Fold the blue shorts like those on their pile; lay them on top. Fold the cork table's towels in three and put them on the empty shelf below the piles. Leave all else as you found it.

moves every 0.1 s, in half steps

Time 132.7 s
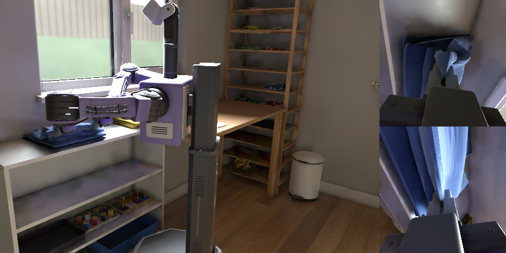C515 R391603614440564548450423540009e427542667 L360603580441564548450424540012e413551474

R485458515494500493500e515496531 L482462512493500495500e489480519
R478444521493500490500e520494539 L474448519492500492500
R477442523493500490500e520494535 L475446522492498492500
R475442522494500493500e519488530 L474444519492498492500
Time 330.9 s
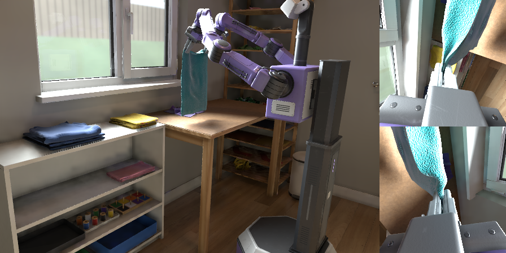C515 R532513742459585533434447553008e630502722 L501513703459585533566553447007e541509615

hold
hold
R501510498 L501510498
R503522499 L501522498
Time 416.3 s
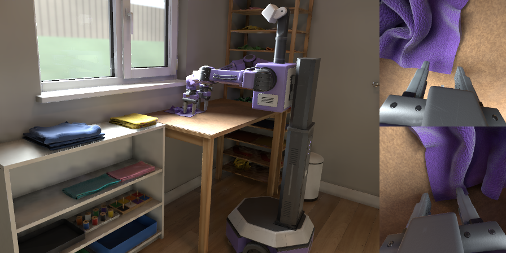C515 R533615795494600504419493559051e614529799 L510615755494600503590507457051e531542673

R499528497 L501528503
R501518498 L500518500
R501514498 L500512500
R500512500 L500510500
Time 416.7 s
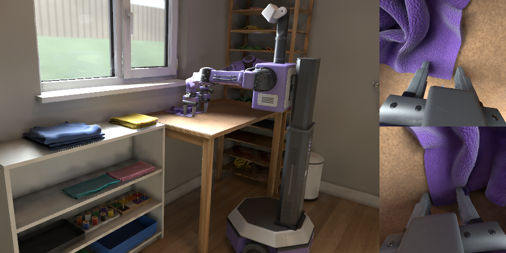C515 R532618795494600504419493559051e613531799 L510619755494600503590507457051e532544674

R500510500500500500497 L500508500
R500510500499498497491 L498504499500500500493
R500510500499498497500 L497504501
R497508501499500497494 L495504502500500500492
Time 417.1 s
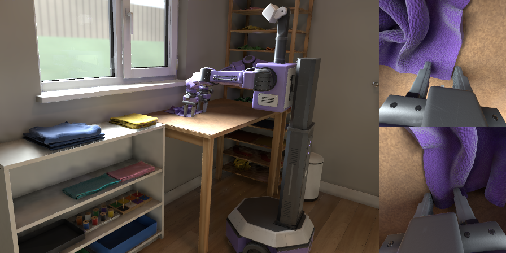C515 R532618795493600505419492558037e613531799 L510619755494600503590507457036e532544674

R497510503 L491504505
R496510505499500497493 L491504505500500500494
R493510506 L489504504
R493510506499498497493 L491504505498500499493
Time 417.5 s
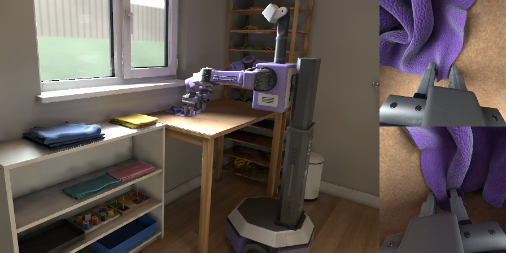C515 R531618796493600505419492558023e612531798 L508619755493600504590508457023e532545675

R490510507 L490504507
R493510506499500497494 L490504507500500500494
R490510507 L489504506
R493510506499500497494 L489504504500500500493
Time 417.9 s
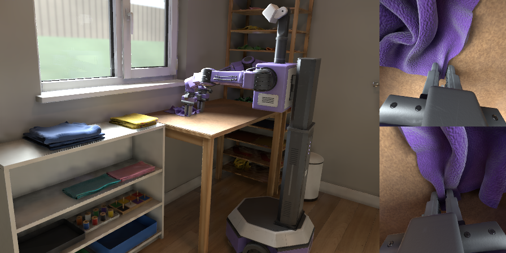C515 R530618797494600505419492558013e611532797 L507619756493600503590508457014e533545676

R490512507 L489506506
R490510507498500499494 L489506506500500500493
R490512509 L489506506
R490512507 L489506504
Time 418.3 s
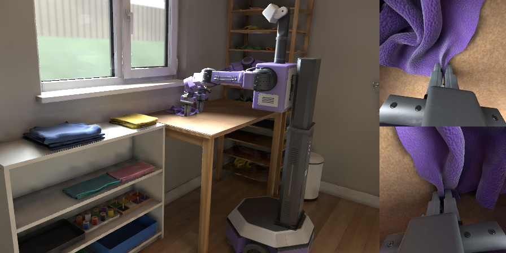C515 R529618797494600504419493558011e610533797 L506619757493600504590508457009e534546677

R492512508
L492508503498500499497
hold
hold
